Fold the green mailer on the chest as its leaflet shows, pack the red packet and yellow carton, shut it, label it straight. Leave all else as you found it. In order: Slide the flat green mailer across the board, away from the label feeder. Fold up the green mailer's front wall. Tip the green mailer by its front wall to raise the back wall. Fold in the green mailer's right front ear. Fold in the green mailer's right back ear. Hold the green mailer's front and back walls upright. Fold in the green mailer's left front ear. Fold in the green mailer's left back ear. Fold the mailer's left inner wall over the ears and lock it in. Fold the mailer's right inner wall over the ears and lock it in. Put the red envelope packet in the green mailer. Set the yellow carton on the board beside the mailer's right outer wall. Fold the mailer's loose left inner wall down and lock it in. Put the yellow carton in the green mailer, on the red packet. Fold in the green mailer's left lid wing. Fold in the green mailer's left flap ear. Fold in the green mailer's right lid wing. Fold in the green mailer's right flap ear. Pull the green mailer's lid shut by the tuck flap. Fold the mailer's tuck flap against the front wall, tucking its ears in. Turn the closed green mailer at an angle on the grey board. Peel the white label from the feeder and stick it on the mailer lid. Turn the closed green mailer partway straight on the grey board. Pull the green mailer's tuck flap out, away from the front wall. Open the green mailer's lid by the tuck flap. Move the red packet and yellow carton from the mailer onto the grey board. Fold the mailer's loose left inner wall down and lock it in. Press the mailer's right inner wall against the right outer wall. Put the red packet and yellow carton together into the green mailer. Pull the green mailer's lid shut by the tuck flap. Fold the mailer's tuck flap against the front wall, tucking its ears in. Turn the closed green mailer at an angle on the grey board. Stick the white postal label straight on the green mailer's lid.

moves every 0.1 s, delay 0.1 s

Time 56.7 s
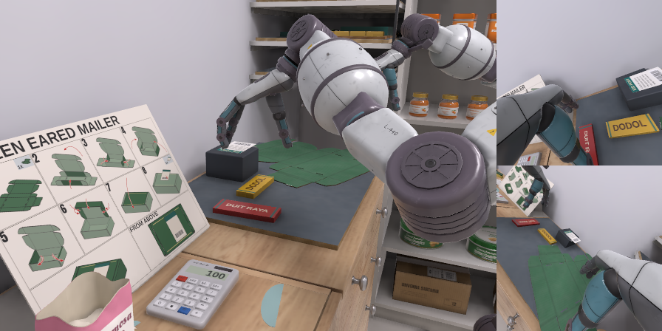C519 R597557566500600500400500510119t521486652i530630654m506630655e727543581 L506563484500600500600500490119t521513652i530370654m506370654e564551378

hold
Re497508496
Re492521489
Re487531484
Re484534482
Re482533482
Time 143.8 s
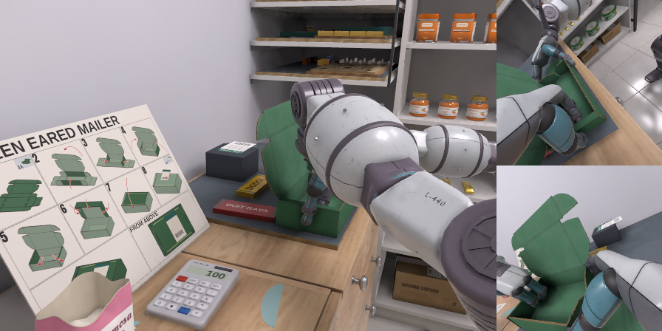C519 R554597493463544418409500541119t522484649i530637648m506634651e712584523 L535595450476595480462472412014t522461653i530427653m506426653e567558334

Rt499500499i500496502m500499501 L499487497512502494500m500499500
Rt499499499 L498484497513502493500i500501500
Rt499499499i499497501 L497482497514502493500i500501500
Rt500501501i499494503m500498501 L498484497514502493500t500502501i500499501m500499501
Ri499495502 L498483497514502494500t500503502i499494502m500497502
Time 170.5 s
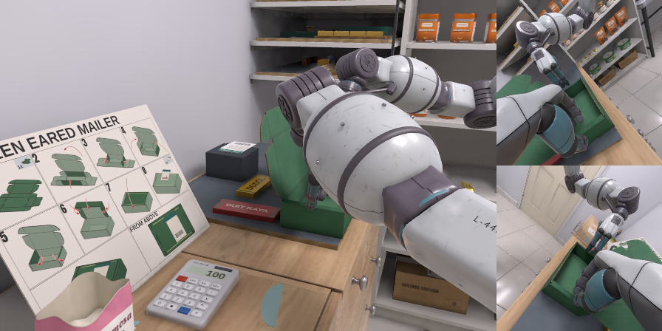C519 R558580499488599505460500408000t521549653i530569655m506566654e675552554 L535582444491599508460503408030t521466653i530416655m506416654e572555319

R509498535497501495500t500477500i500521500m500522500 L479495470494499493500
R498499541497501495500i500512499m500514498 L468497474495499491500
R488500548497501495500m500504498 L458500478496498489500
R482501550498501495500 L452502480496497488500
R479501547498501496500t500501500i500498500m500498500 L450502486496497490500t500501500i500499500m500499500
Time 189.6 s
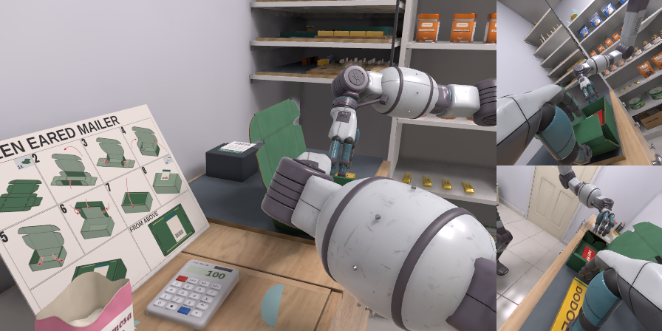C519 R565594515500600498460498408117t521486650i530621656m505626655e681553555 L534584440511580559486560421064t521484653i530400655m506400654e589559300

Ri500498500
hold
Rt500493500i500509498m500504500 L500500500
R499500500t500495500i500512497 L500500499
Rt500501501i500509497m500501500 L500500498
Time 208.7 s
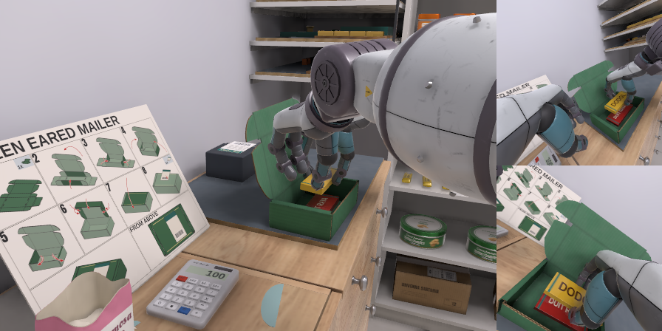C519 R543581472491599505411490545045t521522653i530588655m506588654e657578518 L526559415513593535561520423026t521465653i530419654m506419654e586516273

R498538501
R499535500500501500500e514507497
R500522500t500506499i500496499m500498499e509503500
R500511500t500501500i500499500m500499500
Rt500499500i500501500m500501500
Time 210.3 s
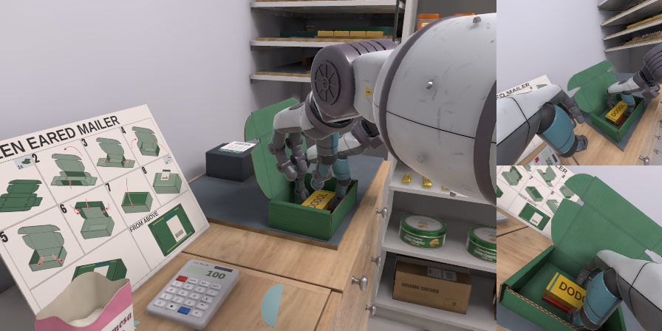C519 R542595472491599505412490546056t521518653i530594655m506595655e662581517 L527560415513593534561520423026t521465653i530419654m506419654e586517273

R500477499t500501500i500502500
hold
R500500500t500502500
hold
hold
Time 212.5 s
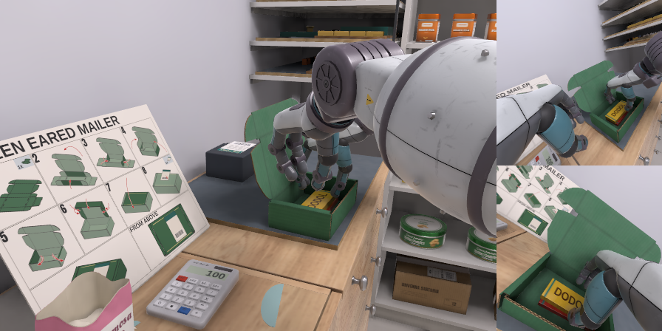C519 R543587472492599505412490546055t521520653i530595655m506596655e666575509 L527560414513593534561520423026t521465653i530419654m506419654e587531275

hold
hold
L500500500500501500500
hold
hold
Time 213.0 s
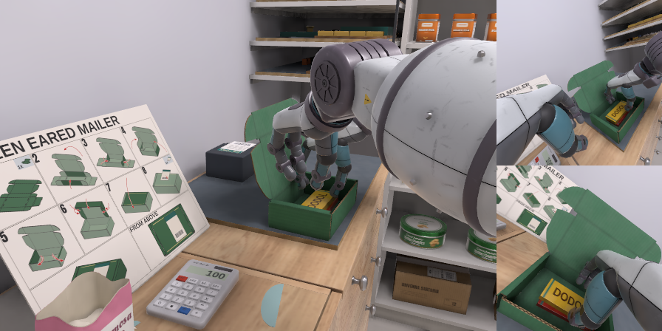C519 R542588473492600505412490546055t521520653i530595655m506596655e666575509 L526560415514593534561520423026t521465653i530419654m506419654e587531275

hold
R500500500498500500500t500502500i500498500m500498500 L496504503504496496500
R499500501497500501500t500505500i500494500m500495500 L492508506509492492500
R499501501496500501500t500508500i500491500m500491500 L490512508511490489500
R499500500496500501500t500511500i500490500m500490500 L490512508511490489500
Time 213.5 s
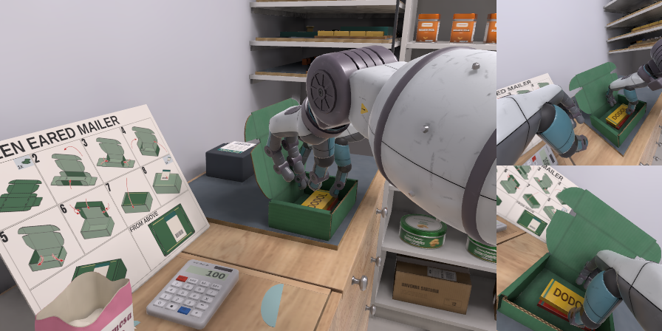C519 R542588473491600503412491546049t521523653i530592655m506593655e667576509 L525561417518589542567521429026t521465653i530419654m506419654e588534276

R499500500495499501500t500510500i500494500m500494500 L490511508511490490500
R499500501495499501500t500504500i500494500m500495500 L491511508511490490500
R500501501496500501500t500504500m500496500 L491512508511490490500
R500500500496500501500t500502499i500496499m500498499 L492512508511490490500
R500500500495500500500t500501500i500499500m500498500 L491512508511490490500
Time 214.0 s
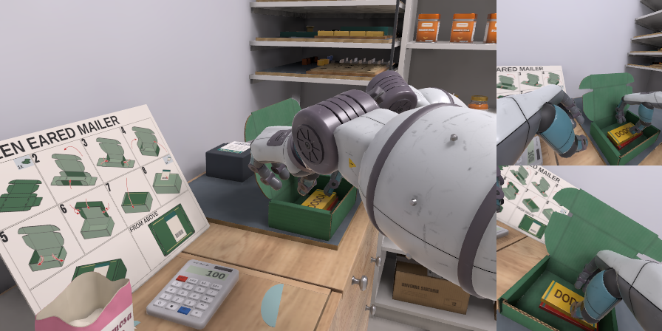C519 R542588472489599495412493546028t522533654i530581655m506582655e669577509 L520566422524575562582518445026t521465653i530419654m506419654e592543279

R499500501496500500500t500501500m500499500 L489511509511490490500
Ri500501500 L480513516511490489500
R500501500499500501500 L468514522512489489500
L460514527512489489500
L459514528512488489500
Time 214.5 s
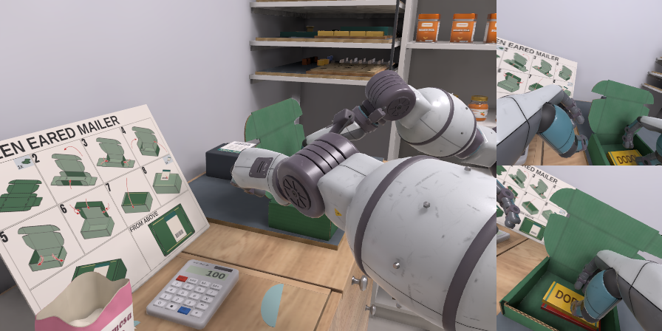C519 R542588472489599490412495547026t522535653i530581654m506581655e670577509 L510572430525556579593511464026t521465653i530419654m506419654e593556291

L460513527512488489500
L464513526511489490500e494520541
R500501500 L478508522507497494500
R500503500 L493503519503505498500
R500505500 L502500516500509500500
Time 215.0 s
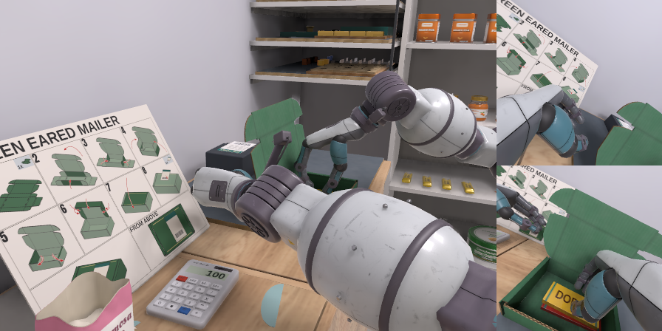C519 R542588472489599490412494547026t522535653i530581654m506581655e670577509 L494577444523537590597500476026t521465653i530419654m506419654e589564309

R500505500 L505500514500510500500
R500503500 L503499509500507500500
hold
hold
hold
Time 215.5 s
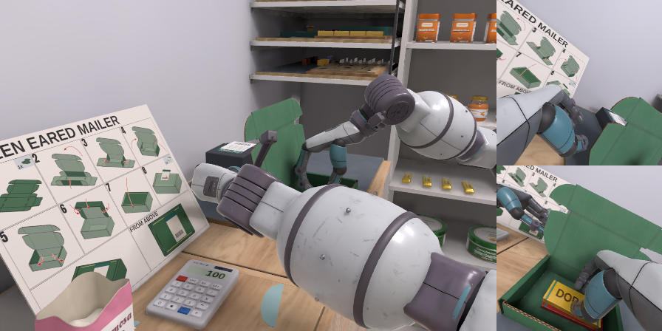C519 R542590472489599490412495547026t522535653i530581654m506581655e671578509 L495577448533537587594500465026t521465653i530419654m506419654e586564314

hold
hold
R499509500
R498516500
R498514500
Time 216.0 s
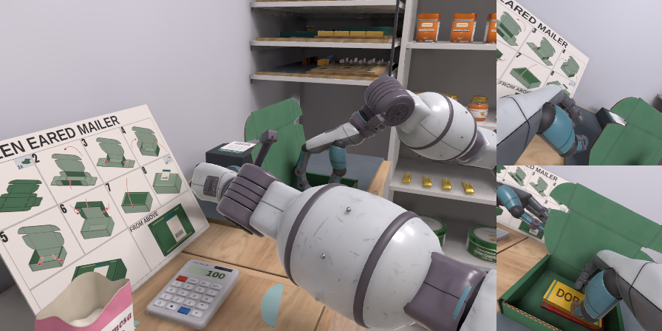C519 R541592472488599490412494547025t521535653i530581654m506581655e671578508 L496577448533537587594500465026t521465653i530419654m506419654e586564314

R499510500
hold
hold
R499510501t501498500 L500500509500507500500
Rt501498501 L504499515500512500500
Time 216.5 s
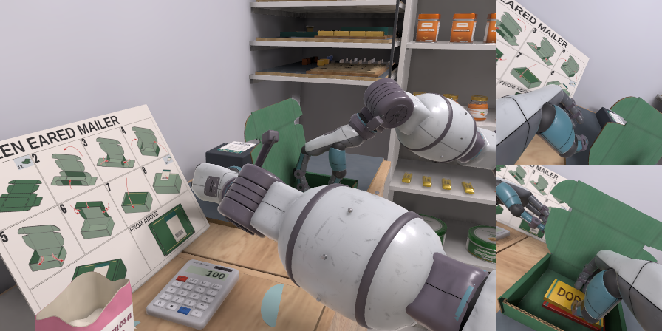C519 R541592472489599490412495547025t521536653i530581654m506581654e671578508 L496577449535537586593500462026t521465653i530419654m506419654e586564316

L510497510500510500500
L517497497
L522496491
L523497494
L520498501
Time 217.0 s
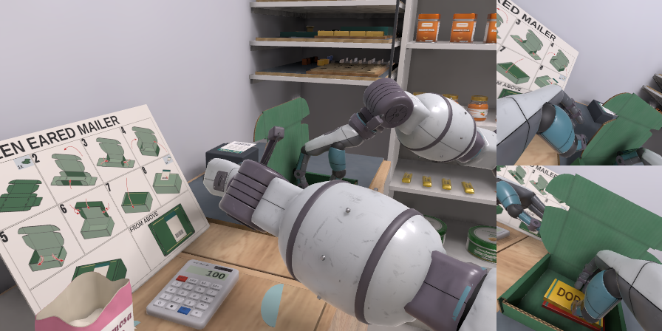C519 R541592472489599490412495547024t521536653i530581654m506580654e671578508 L505575449542538583589500455023t520462653i530419654m506419654e588565313

Rt501497501m500501500 L517500508e503500492
Rt501496501 L513499513t502504501
Rm500502500 L510499516t502505501
L508499516500496500500
Rt501496501 L507500514500490500500t502501501i500501500m500502500
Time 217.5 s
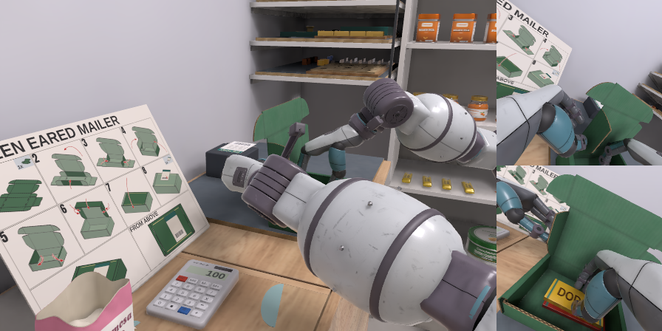C519 R541592472489599490412495547025t521536653i530581654m506581654e671578508 L512574454541538583590500456025t520464653i530419654m506419654e588565311

L506501510500486500500t501498500m500501500
L506501508500484500500t501493498i499504499m500502499
Rt501496501 L505501507501482500500t501500500i499500500m499500500e530529509
Rm500499500 L505501507501481500500t500501500m500501500e543544524
L504502506500483500500t501500500i501500500e546546533
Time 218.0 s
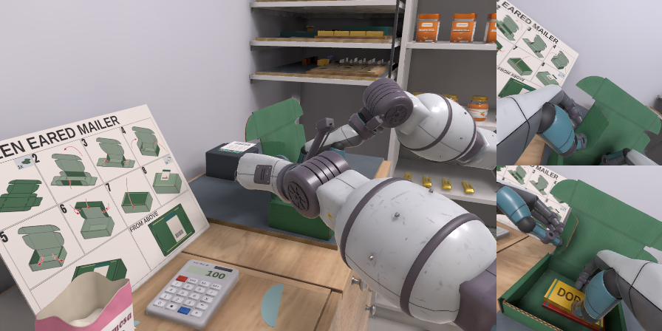C519 R541592472489599490412495547026t521535653i530581654m506582654e671578508 L514574457517537591598500482022t521462653i529420654m506420654e599574312

L501502506500485500500t502490498i500507498m500503499e542539535
Rt501495501 L500502506500486500500t503482495i500512497m500505498e539533537
L501502506500487500500t503479494i500514496m500506498
L501503505500490500500i500513496m500505498
L500503505500493500500t501489496i500512496m500504499
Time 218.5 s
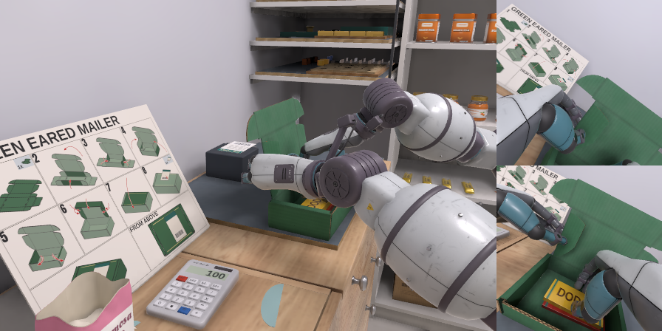C519 R541592472489599490412495547026t521535653i530581654m506581654e671578508 L515574459497538593600500504003t522449650i530427653m506426652e617589328

L499502505500495500500m500505499
L500503505500496500500t501492497i499509497m500504499
L500503505500497500500t500497499i500503499m500501499
Rt502496502 Lt500501500i501500500m500499499
Li501500500m500499500
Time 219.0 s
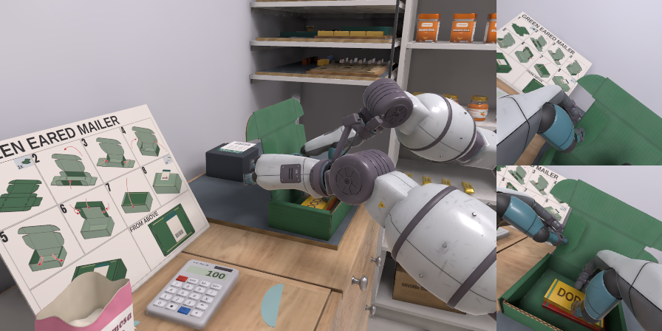C519 R541592472489599490412495547025t521535653i530581654m506581654e671578508 L514574460491537592600500509003t522449649i530426653m506425652e621592334

Rt502495502 Lt500502501i500500499m500499500
Lt500503501m500499500
Lt500505501i499499500m500497500
Lt500505501i500498500
hold
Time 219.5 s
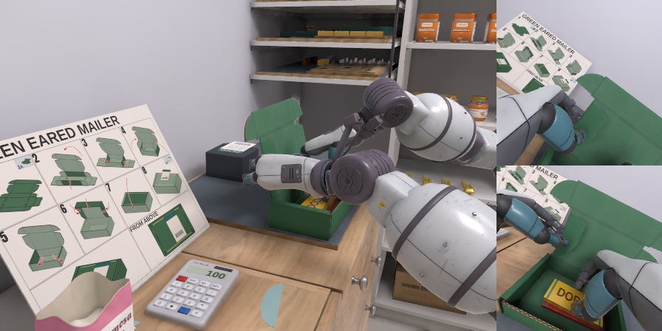C519 R541592472489599490412495547025t522535654i530581654m506581654e671578508 L515575460491537592600500510011t522453650i530423653m506422653e622592334

Lm500500499
Rt501494501 Lt501502500m500501500
L497500498500504500500i499501500
L495500494500508500500
L493499491500511500500
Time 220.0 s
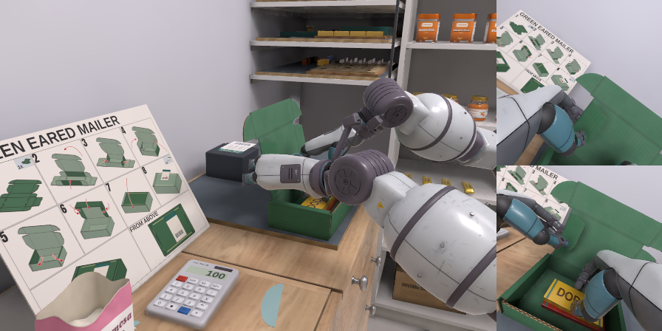C519 R541592473489599490412495547026t522535654i530581654m506581654e671578508 L514574460496537593600500504015t522457650i530422653m506422653e617590329

Rt501494500 L493500489500512499500t501498500
L490500483500513499500i500502499e463466456
L486500476500514500500t500497499e459456451
Rt500494501 L484500475500513500500i501502499e461454454
Rt500502500i500497500m500499500 L488500482t499504501i501499501m500498501e475469471
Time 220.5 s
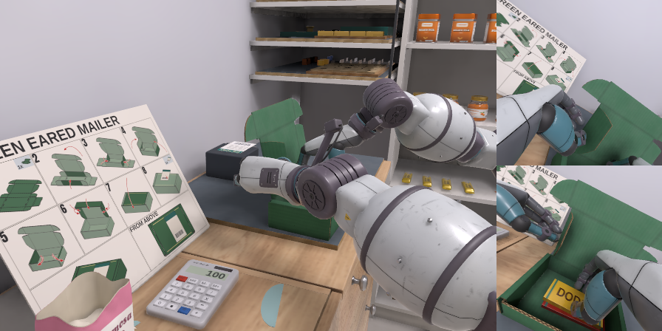C519 R541592472489599490412495547026t522534652i530581654m506581654e671578508 L511574451516537591598501483011t523454650i530423652m506422653e599572308

R500510499500500500500t501509498i500494498m500497499 Lt499508503i500497502m500497501
Rt502514497i500491497m500496498 Lt499509503i500496502m500496501
Rt502512498i500494498m500496499 Lt499507502i500497501
Rt501507499i500498500m500498500 Li500498500m500498501
Rt500500501i500501501 Lt500503500
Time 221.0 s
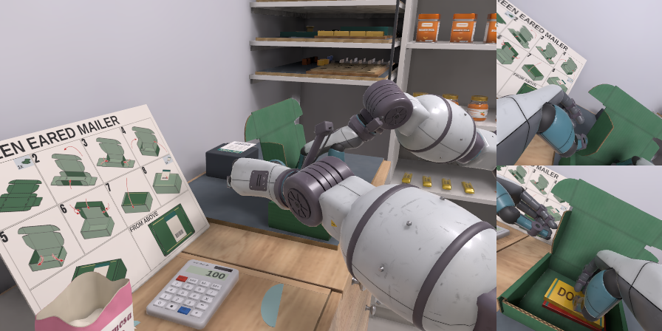C519 R541593472489599490412495546008t523546650i530573652m506576652e671578508 L510574449518537591598500481025t521464653i530419654m505418654e597569305

R501507500t499496501i500503501m500502502 L499501500t500502500i500499500
Rt499495502i500504501m500503502
Rt499493502i500504501 L498502501
Rt499492502i500503501m500504502
Rt499491502i500503500
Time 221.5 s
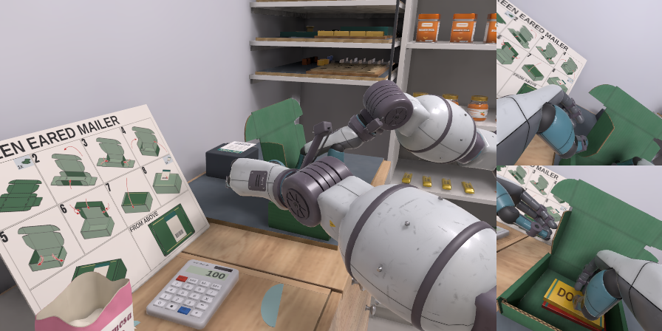C519 R541593472488599490412494547010t523546650i530578654m506576652e671578508 L509574449518537591598500480028t521466653i530418654m505418655e597569305

Ri500502500 L499500500m500501500
Rt499491503 L486496502500503500500t500498500i500501500
Rt499491503i500501501 L468490504500507500500t500500501i499500500
Rm500504502 L454485505500509500500t500498500i500501500m500501500e461473518
L453485505499510500500t500500501e467482529
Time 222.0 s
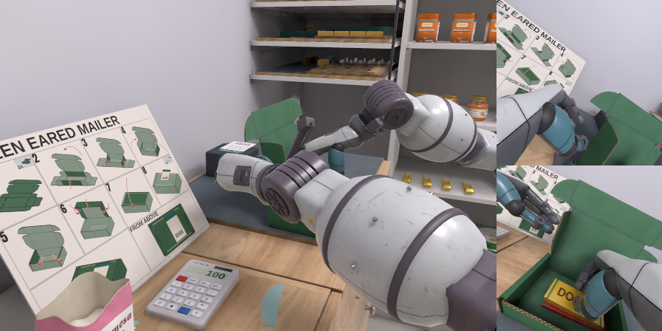C519 R541592472488599490412494547015t522544651i530580655m506578653e671578508 L500571450525537589596500473026t521465653i530419654m505419655e586561309

L466479507500510500500t500500499e474487529
L480470507500509500500t500501500
Rt499492502 L490465507500509500500
L492465505499509500500
L502474499499506500500
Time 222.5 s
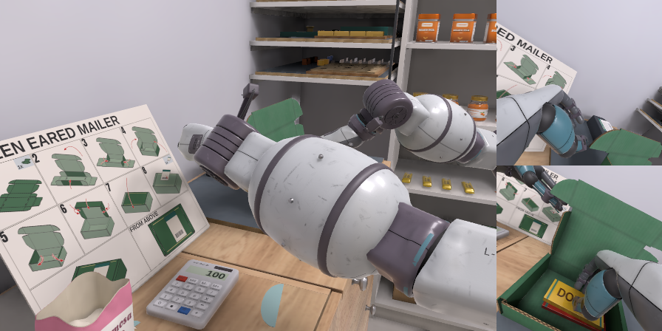C519 R541592472489599490412494547015t522544651i530580655m506578653e671578508 L490556453540537584590500457026t521466653i530419654m506419654e575554320

L515484492500503500500
L524494488
L524494491
L521496499
L518498506i500499500m500499500
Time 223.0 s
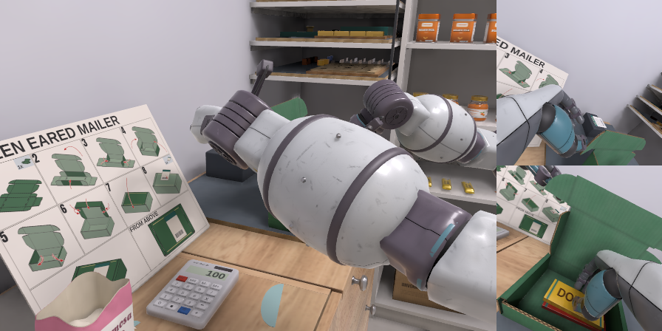C519 R541592472488599490412494547016t522543651i530580655m506579653e671578508 L500550450542537583589500455025t521465653i530419654m506419654e578554311

L513499513t501504500i500497500m500497500
L508500516
L505501516500495500500t501505500
L505502514499489499500t502501500i499500500m500501500
L506502510500486500500t501499500m500501500e504499489
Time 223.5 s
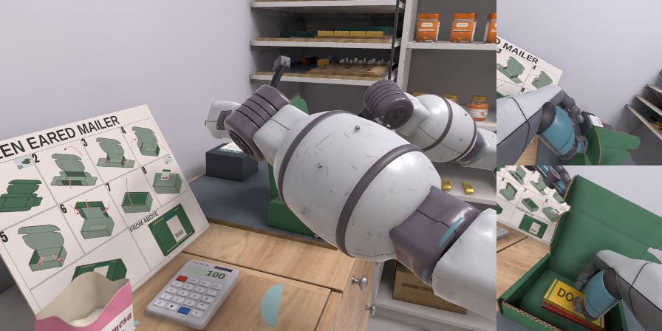C519 R541592472488599490412494547016t522543651i530580655m506578653e671578508 L504550456537538585592500461031t521468653i530417654m505417655e578554311

L505502506500485500500t501492499i500504499m500503499
L505503503500485500500t502484497i500509498m500505499
L505501504500485500500t502480495i500512497m501506498
L504502504500487500500
L503502504500488500500t501489496i500508497m500503498
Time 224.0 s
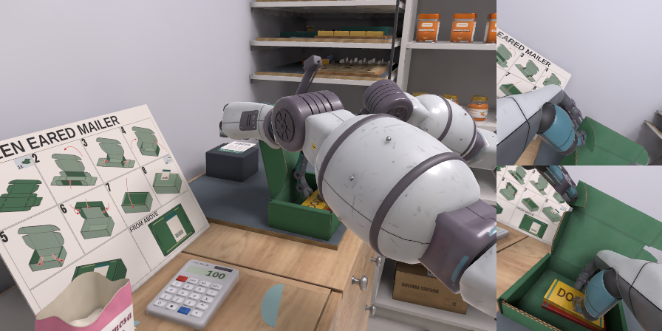C519 R541592472489599490412494547016t522543651i530580655m506579653e671578508 L506550458515538591599500484006t523451649i529425652m506423653e585561311

L502502504500489500500t500494498i500508498m500504499
L502502504500490500500t500496499i500506499m500502500
L499501500500498500500t500499500i500502500m500500501
L495501494500507500500t500501500i500499500m500497500
L487500482500513500500t500502500i500498499m500497500e474457463
